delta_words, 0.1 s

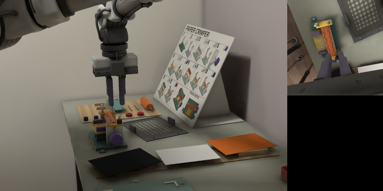R -82 349 1207, 0 100 1, 97 0 23, 18. Base. Camera 1191, -1 27 96, 100 3 0

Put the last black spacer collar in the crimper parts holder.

R right 7 down 14 near 26 tipaway 0
